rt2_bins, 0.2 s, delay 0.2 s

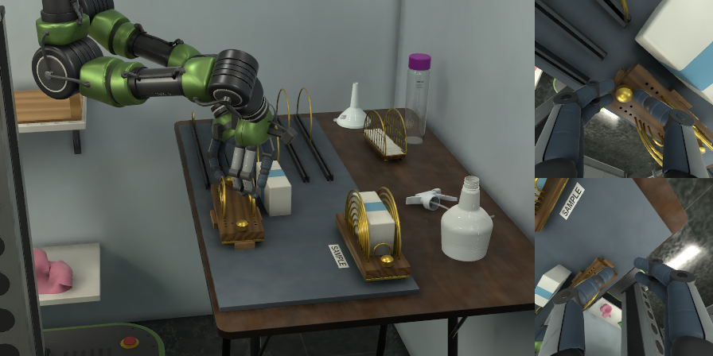R 404 -374 188, 0 0 -100, -64 -77 0, 28, tips 0 -23 145, 12 22 146, -12 22 146. L 397 -71 65, 0 1 -100, 57 -82 -1, 27, tips 0 23 145, 12 -21 146, -12 -22 146. Base. Camera 180 -1815 888, 15 89 -43, 99 -17 1

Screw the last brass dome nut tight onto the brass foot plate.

0 128 128 128 128 128 128 198 128 128 128 128 128 128 128 128 128 128 128 128 128 128 128 201 128 128 128 128 128 128 128 128 128 128 128 128
